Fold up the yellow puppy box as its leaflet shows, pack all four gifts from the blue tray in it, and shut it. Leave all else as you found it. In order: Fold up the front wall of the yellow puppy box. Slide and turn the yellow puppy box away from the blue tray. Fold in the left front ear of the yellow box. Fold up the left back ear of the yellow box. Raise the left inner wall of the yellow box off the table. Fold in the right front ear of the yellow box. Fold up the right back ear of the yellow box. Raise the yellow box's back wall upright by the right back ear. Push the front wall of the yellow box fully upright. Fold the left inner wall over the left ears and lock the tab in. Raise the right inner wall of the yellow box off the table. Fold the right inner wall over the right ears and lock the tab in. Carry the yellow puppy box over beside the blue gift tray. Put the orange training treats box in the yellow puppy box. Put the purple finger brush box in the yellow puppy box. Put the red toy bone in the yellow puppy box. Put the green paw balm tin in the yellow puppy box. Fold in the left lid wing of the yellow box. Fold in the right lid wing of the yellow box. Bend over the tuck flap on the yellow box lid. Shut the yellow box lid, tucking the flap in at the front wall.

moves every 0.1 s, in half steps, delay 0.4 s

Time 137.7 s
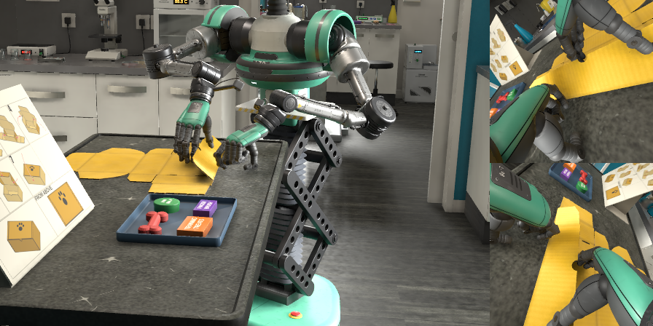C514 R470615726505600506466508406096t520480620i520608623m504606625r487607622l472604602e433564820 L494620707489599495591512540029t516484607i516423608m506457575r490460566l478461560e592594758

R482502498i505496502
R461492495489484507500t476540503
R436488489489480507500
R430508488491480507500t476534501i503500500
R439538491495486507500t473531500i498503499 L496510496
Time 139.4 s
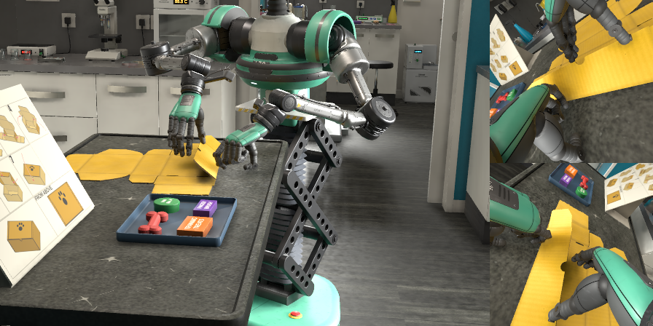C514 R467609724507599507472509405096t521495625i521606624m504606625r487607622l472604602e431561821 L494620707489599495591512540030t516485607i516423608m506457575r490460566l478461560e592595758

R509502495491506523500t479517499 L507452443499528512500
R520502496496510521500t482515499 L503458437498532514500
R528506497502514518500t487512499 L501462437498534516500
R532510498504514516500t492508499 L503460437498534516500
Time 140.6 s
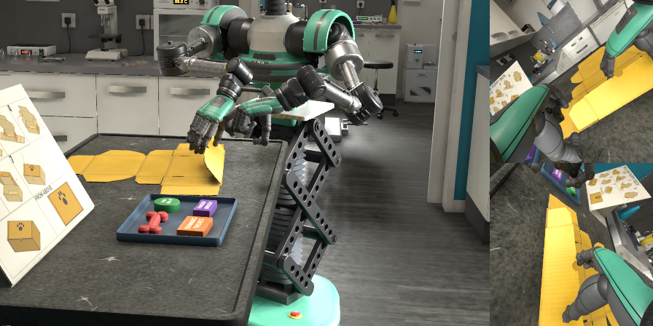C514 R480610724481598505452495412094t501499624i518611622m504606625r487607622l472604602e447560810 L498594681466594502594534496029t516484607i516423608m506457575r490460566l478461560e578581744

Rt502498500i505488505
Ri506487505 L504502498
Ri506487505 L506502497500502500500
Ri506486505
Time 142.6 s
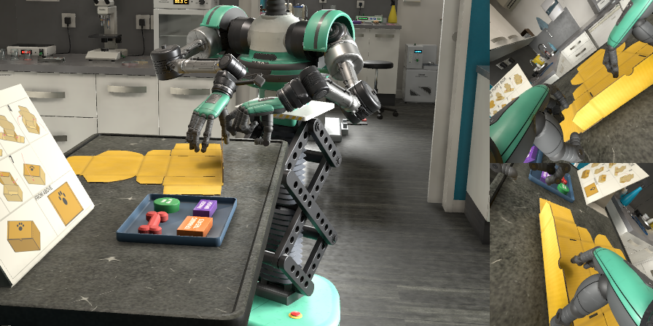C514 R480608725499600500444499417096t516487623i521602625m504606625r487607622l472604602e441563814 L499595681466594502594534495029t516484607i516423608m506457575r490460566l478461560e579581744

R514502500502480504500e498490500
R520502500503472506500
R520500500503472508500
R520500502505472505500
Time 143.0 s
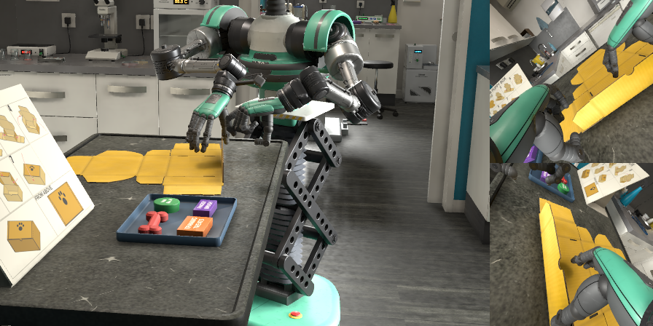C514 R480608725498600500446499416096t515488623i521602625m504606625r487607622l472604602e441563814 L499595681466594502594534495029t516484607i516423608m506457575r490460566l478461560e579581744

R520498502505472505500
R513498509502472504500
R504500518500474502500 L500498504
R499500522500474500500 L499498526500498498500
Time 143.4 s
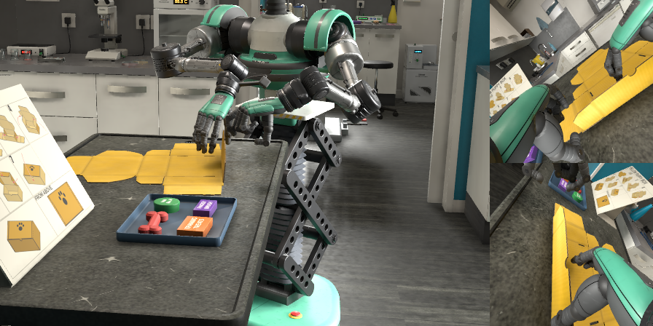C514 R484609725494600502462500407096t515488623i521602625m504606625r487607622l472604602e441561813 L499595681466594502594534495029t516484607i516423608m506457575r490460566l478461560e579580744

R497500525500474500500t500499500 L498498553500496498500
R494498533500472500500 L498500569500496498500
R491498545498470500500i501504499e452498540 L499500573500496498500
R484498552498468500500i501505498e445496549 L498500571500496498500
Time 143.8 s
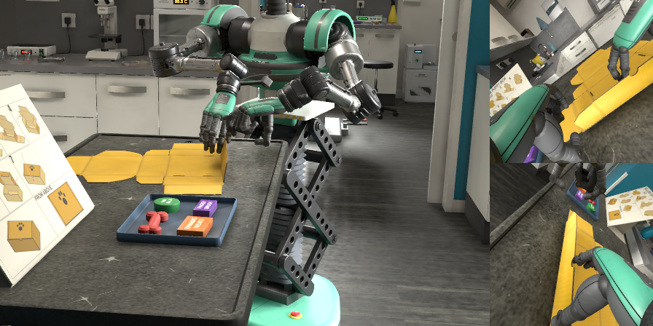C514 R485609727491600502480500402096t515488623i521602625m504606625r487607622l472604602e438562816 L499595682466594502594534496029t516484607i516423608m506457575r490460566l478461560e580581745

R476500555500466500500t499501500 L498500571502496498500
R466500556502464500500t499501500i501503499 L498500571502496498500
R459500559502462500500 L498500571
R450498558500462500500 L499500573500498498500
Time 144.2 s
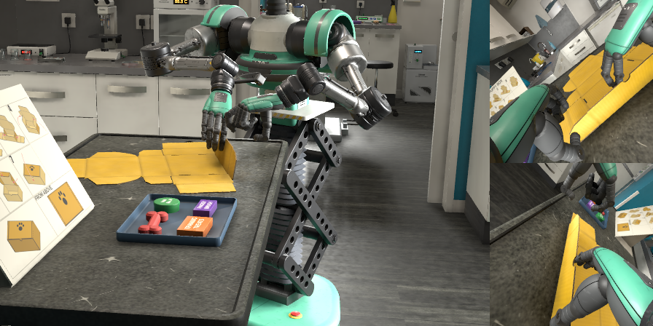C514 R484609735491600499500499400096t516487623i521605624m504606625r487607622l472604602e429561823 L499595696468595500595532499029t516484607i516423608m506457575r490460566l478461560e589586750

R444498557500464500500i501499501 L498498571500496498500
R438498554500464500500e459484579 L498500571500496496500
R434500552500464500500i500499501e465482579 L498500571
R437500548500466500500t499500499 L498500571502498498500
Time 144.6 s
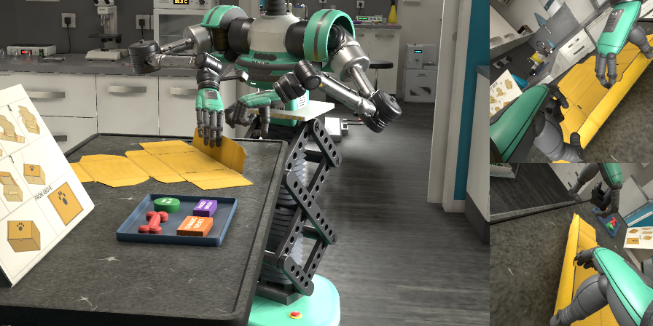C514 R476609747491600498526500403096t516488623i521608623m504606625r487607622l472604602e418561837 L499595710469595500595531501029t516484607i516423608m506457575r490460566l478461560e597589755

R443500543502468500500 L498502571502496498500
R450500538502470500500t499499500i500499500 L498500571502496498500
R456500533500472500500 L498500569500496498500
R470500522500482500500t500500501 L499500546500498498500
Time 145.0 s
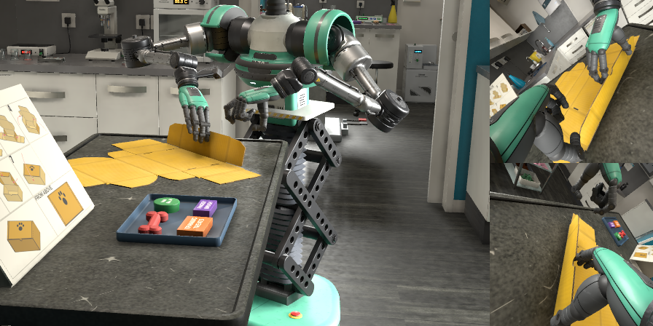C514 R465609756492600495546499411096t515488623i522607624m504606625r487607622l472604602e412559849 L498595722471596499596529503029t516484607i516423608m506457575r490460566l478461560e602589759

Ri500504499 L498500520
R498500500
Ri500505498 L500500498
Ri500503499
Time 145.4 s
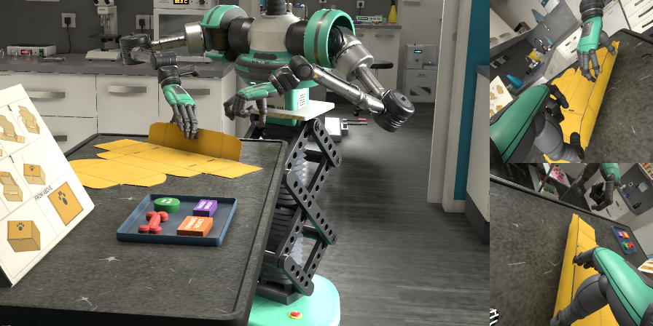C514 R455609763494600494562499422096t515487623i521602625m504606625r487607622l472604602e409558860 L498595736472596498596528506029t516484607i516423608m506457575r490460566l478461560e606589762

Rt499501500i500501499
Ri500501500
R500500500 L498498502
hold
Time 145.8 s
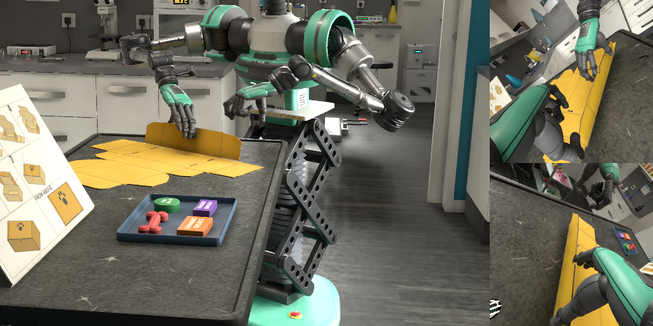C514 R454609764494600494563500422096t516487623i521605625m504606625r487607622l472604602e409558862 L498595737472596498596528506029t516484607i516423608m506457575r490460566l478461560e607589763

Rt500499500
L500498500
hold
hold
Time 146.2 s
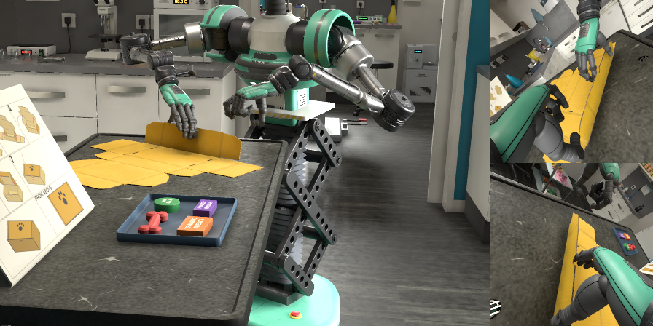C514 R454609764494600494563500422096t515487623i521606624m504606625r487607622l472604602e409558861 L498595738473596498596528506029t516484607i516423608m506457575r490460566l478461560e607589763

R504494500498508504500 L500502504500502504500
R508488497495518509500 L501504506499504508500
R509484495493524511500 L501504510499504510500
R510478497493524511500 L501504510499504512500
R504456500495514507500 L501506510501504512500
R496434498496502504500e496468498 L501506510501506512500
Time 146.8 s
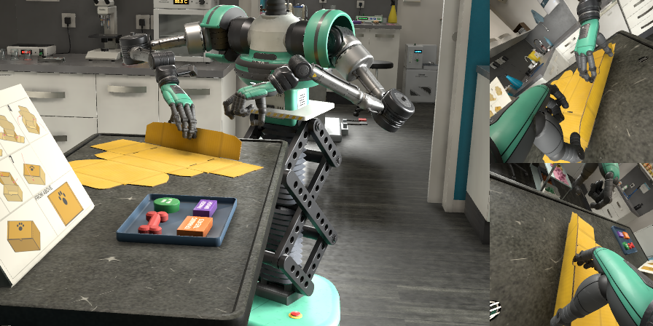C514 R455608764492599494560500420096t515487623i521606624m504606625r487607622l472604602e409558861 L498595738471596498596529505029t516484607i516423608m506457575r490460566l478461560e607590763

R477446497495486505500 L501506510499506510500
R461474495493474509500 L499506510499504510500
R451498494493466509500 L499506508499504510500
R449500494493466509500 L499506508501504512500
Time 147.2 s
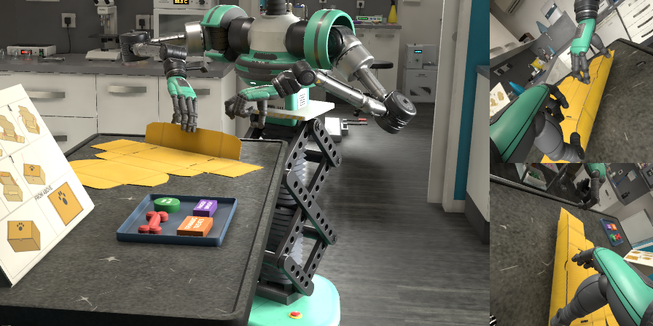C514 R455600763485598491550500413096t515488623i521606624m504606625r487607622l472604602e408554861 L498596740462593500593538502029t516484607i516423608m506457575r490460566l478461560e609592768

R451502494491466509500 L496510504501504510500
R455506493491468511500 L492514501499504510500
R471538497495478507500 L486522500499504510500
R490572501 L481526496501502510500
